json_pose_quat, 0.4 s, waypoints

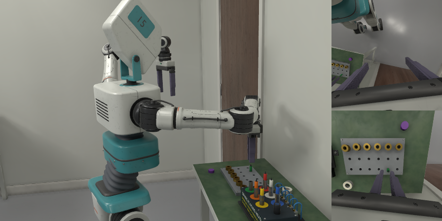R 534 -209 79, -1 0 -100, 50 87 0, 22. L 360 255 343, 0 0 -100, 0 100 0, 128. Base. Camera -417 -1294 652, 43 87 -23, 89 -45 -5
{"right": {"position": [0.534, -0.209, 0.079], "rotation": [0.003, -0.259, -0.966, 0.001], "gripper": 0.022}, "left": {"position": [0.360, 0.255, 0.343], "rotation": [0.001, -0.001, 1.000, 0.000], "gripper": 0.128}, "base": [0.000, 0.000, 0.000]}

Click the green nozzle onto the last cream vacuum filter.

{"right": {"position": [0.537, -0.204, 0.071], "rotation": [0.000, -0.259, -0.966, -0.001]}, "left": {"rotation": [0.000, -0.001, 1.000, 0.000]}}
